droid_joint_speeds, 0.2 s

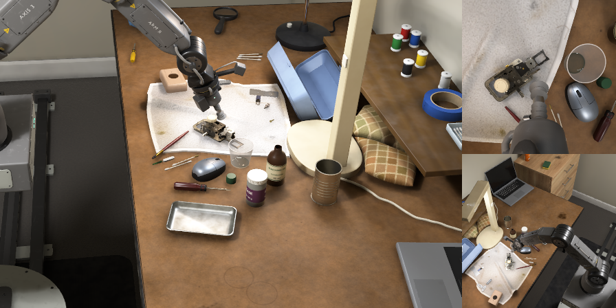R joints -12 41 -8 97 15 18 155, 641 63 94, 40 4 -91, 31 -95 10, 40. Torso joints 437. Camera 339 -1506 1155, 17 79 -59, 98 -17 5

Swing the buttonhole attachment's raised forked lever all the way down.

[-0.10, 0.06, -0.11, -0.03, 0.30, -0.03, -0.21, 0.00, -0.001]
